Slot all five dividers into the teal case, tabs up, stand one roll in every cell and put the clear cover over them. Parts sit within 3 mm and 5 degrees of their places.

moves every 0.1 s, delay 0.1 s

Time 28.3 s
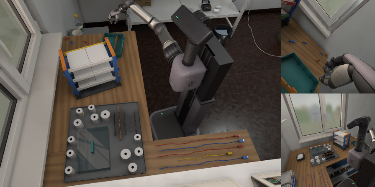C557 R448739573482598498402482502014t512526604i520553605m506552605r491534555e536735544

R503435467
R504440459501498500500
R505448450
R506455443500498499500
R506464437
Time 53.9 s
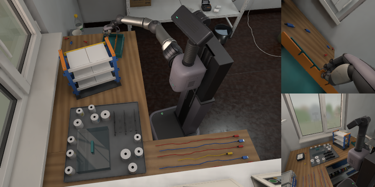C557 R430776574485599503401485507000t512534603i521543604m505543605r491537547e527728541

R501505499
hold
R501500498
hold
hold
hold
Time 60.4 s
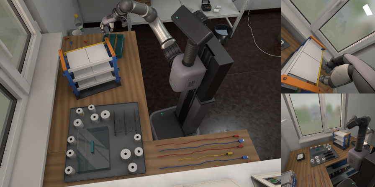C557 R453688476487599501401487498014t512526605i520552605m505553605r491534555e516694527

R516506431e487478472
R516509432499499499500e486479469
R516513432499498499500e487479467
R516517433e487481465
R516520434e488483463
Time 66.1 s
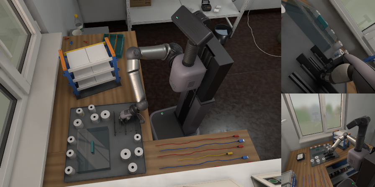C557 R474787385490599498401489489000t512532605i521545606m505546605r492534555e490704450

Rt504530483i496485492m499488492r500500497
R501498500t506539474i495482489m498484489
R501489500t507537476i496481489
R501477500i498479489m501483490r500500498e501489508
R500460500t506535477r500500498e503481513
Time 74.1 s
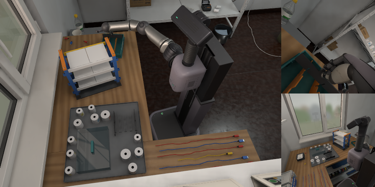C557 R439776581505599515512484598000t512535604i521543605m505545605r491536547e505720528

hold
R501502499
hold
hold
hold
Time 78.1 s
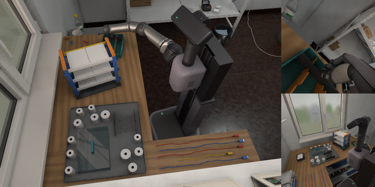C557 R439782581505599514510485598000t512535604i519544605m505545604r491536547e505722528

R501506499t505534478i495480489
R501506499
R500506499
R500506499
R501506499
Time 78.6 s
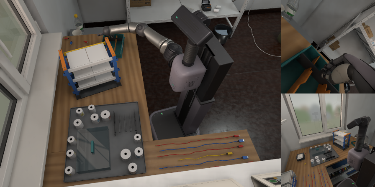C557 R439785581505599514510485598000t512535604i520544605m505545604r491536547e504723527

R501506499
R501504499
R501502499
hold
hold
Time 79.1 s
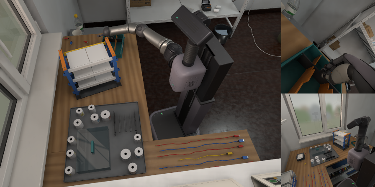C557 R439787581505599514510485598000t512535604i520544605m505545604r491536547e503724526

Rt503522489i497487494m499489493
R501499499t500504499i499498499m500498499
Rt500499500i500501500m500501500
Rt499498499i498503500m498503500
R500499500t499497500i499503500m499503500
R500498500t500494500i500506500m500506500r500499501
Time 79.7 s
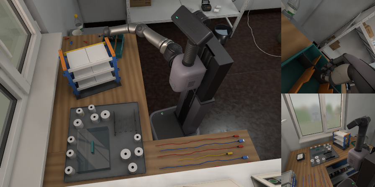C557 R439787581505599514510486598002t512532604i521546605m505547604r491536547e503724527

R500492499t500494500i499507500m500506500r500499504
R501485499m500504501r500498505
R501477499r500498505
R502471499r500499505
R501472499
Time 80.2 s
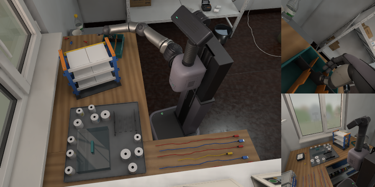C557 R439782581505599514510486598014t512526604i519553605m505553605r492534552e504722527

R501477499
R501485499r500500501
hold
hold
hold
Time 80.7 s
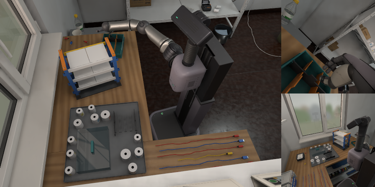C557 R439775581505599514510485598015t512526604i519553605m505553605r492533555e506719529

hold
B498497504
B494487514
B487474528
B482461541
B478452551
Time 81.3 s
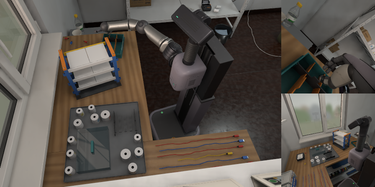C557 R434774580504599515506485599015t512526604i519553605m505553605r492533555e503719531

B476448556
B476448556
B478452552
B482460544
B487471532
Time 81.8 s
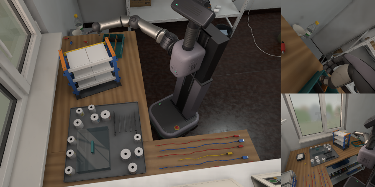C557 R412775579501599515486486598015t512526604i519553605m505553605r492533555e490719544

B493484517
hold
hold
hold
hold
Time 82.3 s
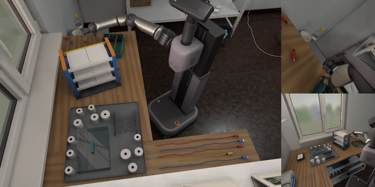C557 R405774577500599515480485597015t512526604i519553605m505553605r492533555e485719547

hold
hold
hold
R501488499500498500500
R502476499500495500500
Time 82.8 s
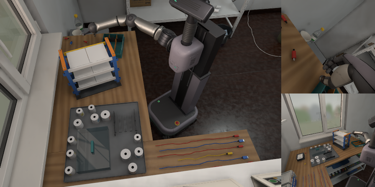C557 R405775577501599515480485597015t512526604i519553605m505553605r492533555e485719547

R502459498500491500500
R503445495500488500500
R504436491500486500500
R505432487500485500500
R506431482500485500500
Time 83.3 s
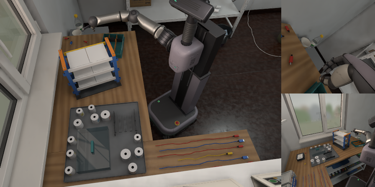C557 R405758576499599515468486594015t512526604i519553605m505553605r492533555e490714553

R508432478500485500500e511491509
R509434472500485500500e507489504
R510436468499486500500e505486500
R511439463499486500500
R512442458500486500500
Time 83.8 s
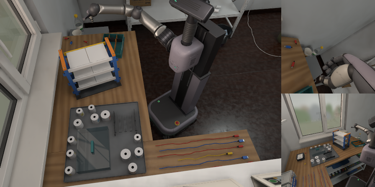C557 R408730566496599513448486584015t512526604i519553605m505553605r492533555e495709557

R514446453500486500500
R515450450500486500500
R516454446500487500500
R516458444499487500500
R517462441499487500500
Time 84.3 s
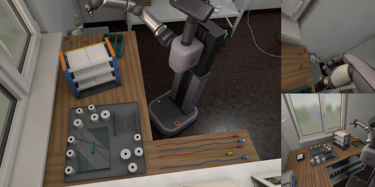C557 R413708547493599512432486572015t512526604i519553605m505553605r492533555e496700554

R517466438499487500500
R518470436500488500500e498479479
R518474435500488500500
R519479433500488500500
R519483433499488499500
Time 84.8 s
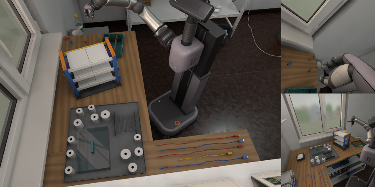C557 R420694522491599510420486559015t512526604i519553605m505553605r492533555e495690545

R520486432499488499500
R520489431499489500500e497484470
R520492431499489500500
R519495430499489500500
R519498431499489500500
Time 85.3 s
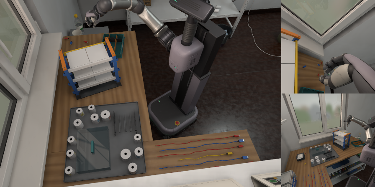C557 R428689493490599508412487545015t512526604i519553605m505553605r492533555e495682533

R520500430500490500500e498490463
R520503431500490500500
R520506431499490499500
R519510431499490499500
R520512432499491500500e500499458
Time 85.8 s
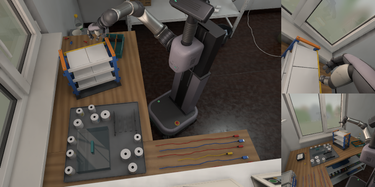C557 R436689464489599506406488531015t512526604i519553605m505553605r492533555e494677518

R520516433500491500500e500502457
R519519434499491500500e500504457
R518524435499491500500e501506457
R518528436499492500500e502509457
R518532438500492500500e502512458
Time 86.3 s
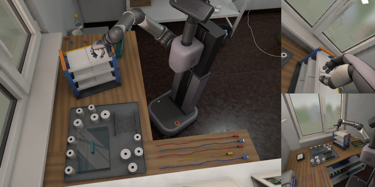C557 R443696436489599504402488519015t512526604i519553605m505553605r492533555e495678499

R518536440500492500500
R517540443500492500500
R516544447499493500500
R515548450499493500500
R514551454499493500500e501525468
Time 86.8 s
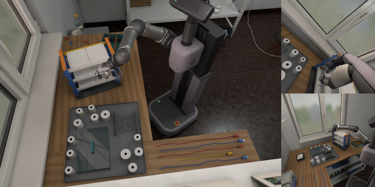C557 R450712411489599502401489508015t512526604i519553605m505553605r492533555e496683482

R512555458499493500500e500528470
R511558462499494500500e500530473
R510562467499494500500e499530476
R509564472500494500500e499530479
R508566477500494500500e498531482
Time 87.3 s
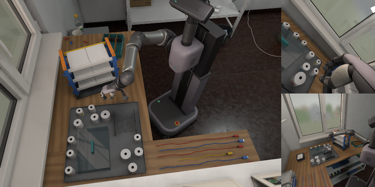C557 R455735394489599500401489499015t512526604i519553605m505553605r492533555e496695469

R506567482500495500500e498532485
R505568487499495500500e497531488
R504566491499495500500e496532491
R503559495
R502549498
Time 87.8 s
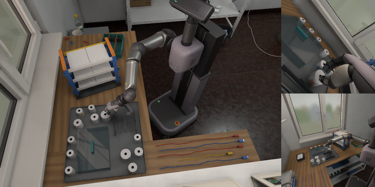C557 R457764386489599499401489491015t512526604i519553605m505553605r492533555e496708463

R501534500500499500500
R501522500
R501511500
R501505501
hold
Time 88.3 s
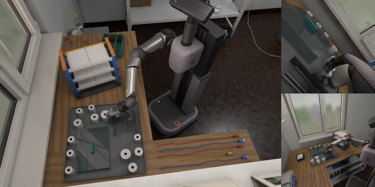C557 R457779385489599499401489489015t512526604i519553605m505553605r492533555e495715461

hold
hold
R500503500
R500508500
R500515500
R500518500
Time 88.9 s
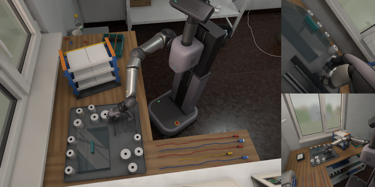C557 R457780385489599499401489489015t512526604i519553605m505553605r492533555e495716461

R500516500
R501510500
hold
hold
R501500501
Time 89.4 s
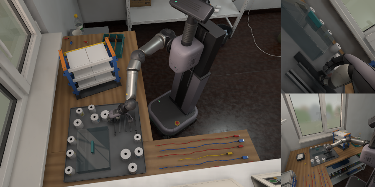C557 R457786385489599499401489489015t512526604i519553605m505553605r492533555e496719460

hold
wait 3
R501500500t500503501i500496500m500495500
Ri500495500
Rt500504500i500495500m500494500
R501500500t500506500i500495500m500494500
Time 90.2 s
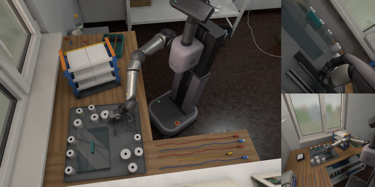C557 R457786385489599499401489489010t512527605i519550605m505550606r492533555e496720460

Rt500506500i500495500m500494500
Rt500505500i500494500
Rt501507498i500497499m500496498
Rt503521490i498491495m499490493r500501498
Rt505533480i496484491m498483489r500500497
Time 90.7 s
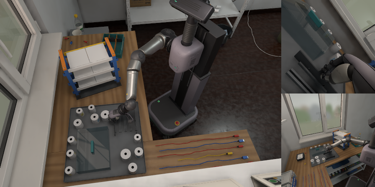C557 R457786385489599499401489489000t512532605i520545606m505544606r492533555e496720460

R500498500t506536476i496482489m498482487
R501489501t506536477m498481487r500500498
R501476501t506535478i496481490r500500498e496489505
R501459501t506534478r500500498
R501445500r500500498
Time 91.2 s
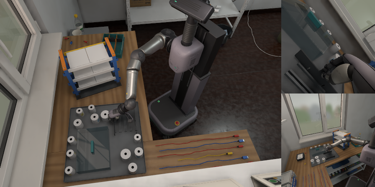C557 R457784385489599499401489489000t512535604i519544605m505544605r492534551e496718460

R501435500500499500500
R501431501500498500500r500501498
R501429504500497500500e500468514
R500429509500496500500
R500430514500495500500r500501499
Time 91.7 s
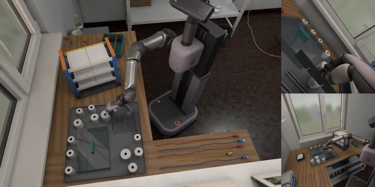C557 R457758385489599499401489487000t513535604i519544605m505544605r492535549e495705464

R499431519500495501500
R499433524500495501500e497467530
R499435529500494501500e496470534
R498438534500494500500e495472539
R497441539500494500500e495474543
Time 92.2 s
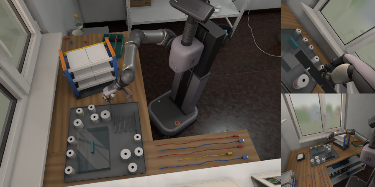C557 R456730393489599498403488480000t513535604i519544605m505544605r492536548e494691475

R497445545500493500500e494477547
R496448549500493500500e495481551
R496453553500493500500e495485554
R496457556500493500500e496490555
R496462559500492500500e496495557
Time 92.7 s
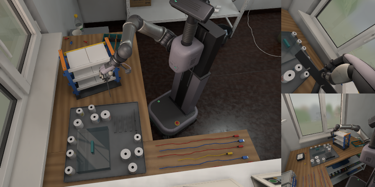C557 R454707412489599496405488470000t513535604i519544605m505544605r492536548e492682495

R495466562500492500500
R494471564500492501500
R494475566500491501500
R495480567500491500500e500515557
R495483568500491500500
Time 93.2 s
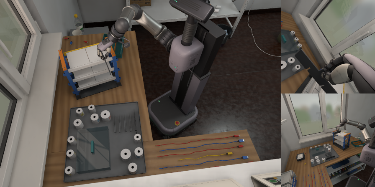C557 R451693438488599494410487459000t513535604i519544605m505544605r492536548e491681520

R494487568500491500500
R494491568500490500500
R495494569500490500500
R494497569500490500500
R494499569500489500500t505534479m498480487r500501499
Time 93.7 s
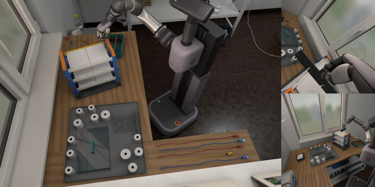C557 R448688467489599492416487447000t513535604i519544605m505544605r492536548e493691542

R494502569500489500500
R494505569500489501500
R494509569500489501500
R494513568501488500500
R494516567501488500500
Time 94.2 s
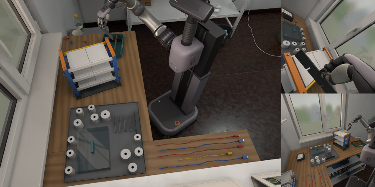C557 R445690497490599490426485435000t512535604i519544605m505544605r491537547e497704557

R494520566500488500500
R494523564500487500500
R494528563500487500500
R494532561500487500500
R494537558500487500500
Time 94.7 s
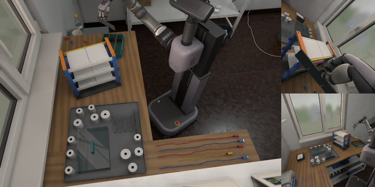C557 R442698525492599488439485422000t512535604i519544605m505544605r491537547e501717565

R495542555501486500500
R495546551501486500500
R496550547500485501500
R496554542500485501500
R497557538500485500500e507510506
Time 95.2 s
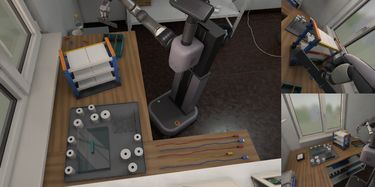C557 R440716548494599486456485412000t512535604i519544605m505544605r491537547e504726567

R497560533500485500500
R497562528500485500500
R498565522500484501500
R499567517500484501500
R499567511500484501500
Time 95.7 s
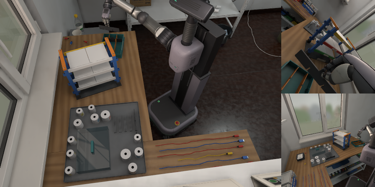C557 R438742562498599484476484404000t512535604i519544605m505544605r491537547e506730569

R500566507500485500500
R500558504501489500500
R501548502
R501533500
R501521500
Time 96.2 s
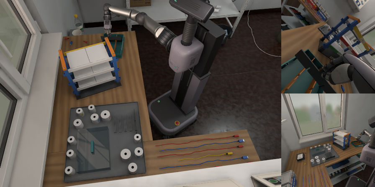C557 R438768565501599484495484401000t512535604i519544605m505544605r491537547e504730567

R501511499t504533479
hold
hold
R501499499
hold
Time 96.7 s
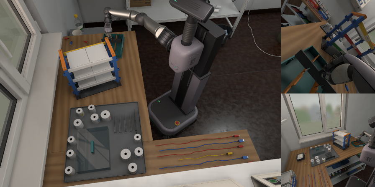C557 R438774566501599484495484401000t512535604i519544605m505544605r491537547e503731567

hold
R502500498499499502500
R502501497499498504500
R502503497
R502505498
R501507499500499501500
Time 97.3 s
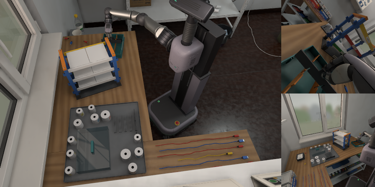C557 R438775565498599483497483402000t512535604i519544605m505544605r491537547e505732568

R501508499
hold
R501502499
hold
hold
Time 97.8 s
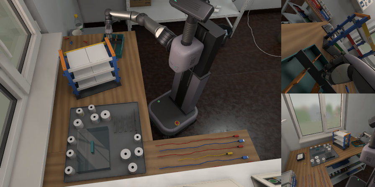C557 R438778565497598483498483401000t512535604i519544605m505544605r491537547e504732568

hold
hold
R501499498
hold
hold
R501499498
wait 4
R502498499
R502497499501501500500
hold
R501499499
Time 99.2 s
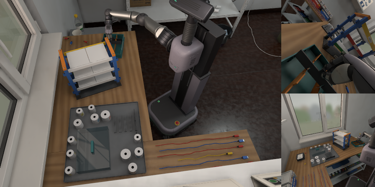C557 R438778565497599483498483401000t512535604i519544605m505544605r491537547e505732568

hold
R501501499
R501500499
hold
hold
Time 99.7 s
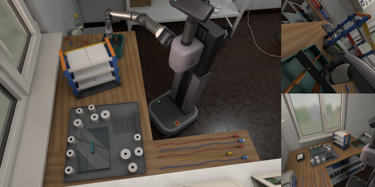C557 R438778565497599484497484401000t512535604i519544605m505544605r491537547e505733568

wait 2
R501498499
R501500499500499500500
R501502499
R501504499
R501505499t504533480i495481489m498480486
R501506499
R501506499
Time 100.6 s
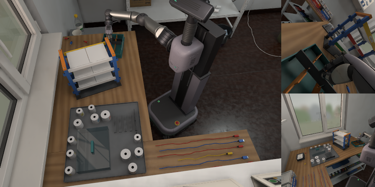C557 R438779565497599484498484401000t512535604i520544605m505544605r491537547e505732568

R501507499
R501507499
R501507499
R501506499
R501506499500500500500
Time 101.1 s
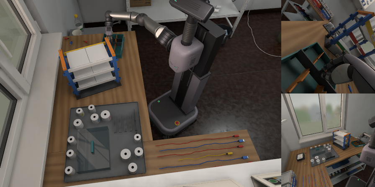C557 R438782565497599484498483401000t512535604i521544605m505543605r491537547e504732567

R501506499
R501506499
R502506499
R502506499
R502505499
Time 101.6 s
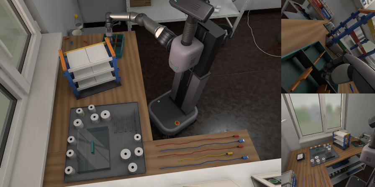C557 R438785565497599483498483401000t512535604i521544605m505543605r491537547e503731567

R501503499
hold
hold
hold
hold
